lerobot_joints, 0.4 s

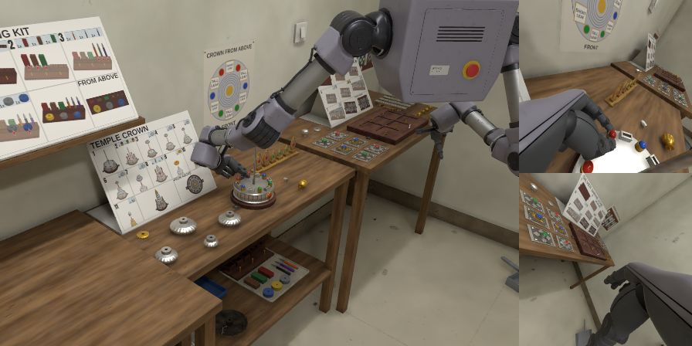R joints -34 8 138 149 63 -155, 308 -283 188, 12 -38 -92, 92 -30 25, 96, tips 15 -12 123, 26 105 124, 5 106 125, -16 106 122, -40 102 103. L joints 2 38 60 102 -62 -22, 399 411 69, -9 -80 -60, -98 -2 17, 3, tips 15 -33 125, 21 -57 126, 5 -45 66, -12 -42 58, -27 -39 53. Torso joints 660. Base. Camera -1170 741 888, 87 -21 -45, -21 -98 5
{"right_j1.pos": -34.4, "right_j2.pos": 7.9, "right_j3.pos": 137.6, "right_j4.pos": 148.9, "right_j5.pos": 63.1, "right_j6.pos": -155.0, "right_grip.pos": 100, "right_thumb_x.pos": 15.0, "right_thumb_y.pos": -12.1, "right_thumb_z.pos": 123.1, "right_index_x.pos": 25.9, "right_index_y.pos": 105.4, "right_index_z.pos": 124.4, "right_middle_x.pos": 5.0, "right_middle_y.pos": 106.3, "right_middle_z.pos": 125.3, "right_ring_x.pos": -16.1, "right_ring_y.pos": 106.2, "right_ring_z.pos": 121.7, "right_little_x.pos": -39.7, "right_little_y.pos": 102.0, "right_little_z.pos": 103.2, "left_j1.pos": 2.4, "left_j2.pos": 38.4, "left_j3.pos": 59.8, "left_j4.pos": 101.6, "left_j5.pos": -61.7, "left_j6.pos": -22.4, "left_grip.pos": 3, "left_thumb_x.pos": 14.9, "left_thumb_y.pos": -33.0, "left_thumb_z.pos": 124.7, "left_index_x.pos": 21.2, "left_index_y.pos": -56.6, "left_index_z.pos": 126.3, "left_middle_x.pos": 5.0, "left_middle_y.pos": -44.6, "left_middle_z.pos": 65.7, "left_ring_x.pos": -11.6, "left_ring_y.pos": -42.0, "left_ring_z.pos": 58.3, "left_little_x.pos": -27.4, "left_little_y.pos": -38.9, "left_little_z.pos": 52.8, "t1.pos": 659.7, "forward.pos": 0.0, "left.pos": 0.0, "turn_left.pos": 0.0}

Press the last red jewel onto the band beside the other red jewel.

{"right_j1.pos": -34.4, "right_j2.pos": 8.0, "right_j3.pos": 137.6, "right_j4.pos": 148.9, "right_j5.pos": 63.1, "right_j6.pos": -154.9, "right_grip.pos": 100, "right_thumb_x.pos": 15.0, "right_thumb_y.pos": -12.0, "right_thumb_z.pos": 123.1, "right_index_x.pos": 25.9, "right_index_y.pos": 105.4, "right_index_z.pos": 124.4, "right_middle_x.pos": 5.0, "right_middle_y.pos": 106.3, "right_middle_z.pos": 125.3, "right_ring_x.pos": -16.1, "right_ring_y.pos": 106.2, "right_ring_z.pos": 121.8, "right_little_x.pos": -39.7, "right_little_y.pos": 102.0, "right_little_z.pos": 103.2, "left_j1.pos": 2.7, "left_j2.pos": 38.2, "left_j3.pos": 59.2, "left_j4.pos": 101.5, "left_j5.pos": -61.8, "left_j6.pos": -22.8, "left_grip.pos": 0, "left_thumb_x.pos": 16.4, "left_thumb_y.pos": -45.3, "left_thumb_z.pos": 121.2, "left_index_x.pos": 20.2, "left_index_y.pos": -46.9, "left_index_z.pos": 122.7, "left_middle_x.pos": 5.0, "left_middle_y.pos": -44.6, "left_middle_z.pos": 64.2, "left_ring_x.pos": -11.8, "left_ring_y.pos": -41.8, "left_ring_z.pos": 57.7, "left_little_x.pos": -27.4, "left_little_y.pos": -39.9, "left_little_z.pos": 52.3, "t1.pos": 659.6, "forward.pos": 0.2, "left.pos": -0.1, "turn_left.pos": 0.0}
